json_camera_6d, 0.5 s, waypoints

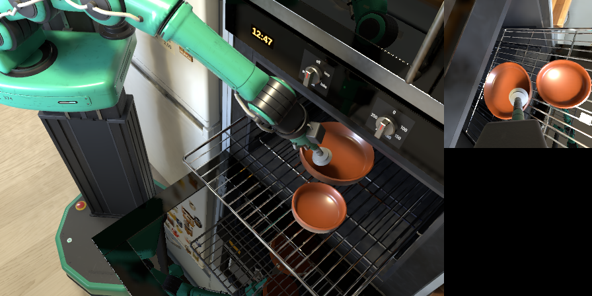R 226 18 885, 51 36 78, -36 91 -19, 40. Camera 800, 0 -60 -80
{"arm": {"position": [0.226, 0.018, 0.885], "rotation": [0.780, 0.179, -0.599, -0.356, 0.914, -0.192], "gripper": 0.040}}

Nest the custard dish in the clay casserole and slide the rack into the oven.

{"arm": {"position": [0.181, 0.103, 0.838], "rotation": [0.652, 0.457, -0.605, -0.696, 0.677, -0.239], "gripper": 0.040}}
